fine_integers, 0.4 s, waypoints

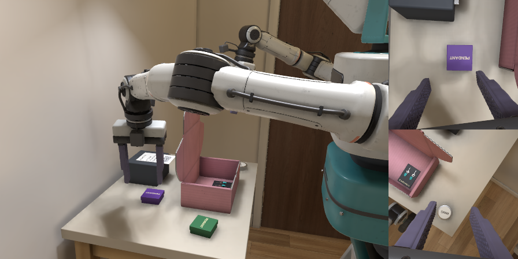R 436 -347 1047, 18 11 -98, 50 -87 0, 58. L 593 19 906, 5 -16 -99, -96 -29 0, 79. Base. Camera 219 682 1258, 31 -91 -27, -94 -33 2
43576,-34697,104652,-29635,-7959,-3086,5833,59263,1889,90639,24433,-18050,2015,7896,0,0,0

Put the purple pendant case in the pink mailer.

43570,-34663,104619,-29657,-7944,-3093,5833,58575,-2120,87053,22808,-19836,2018,7896,-27,-2,3
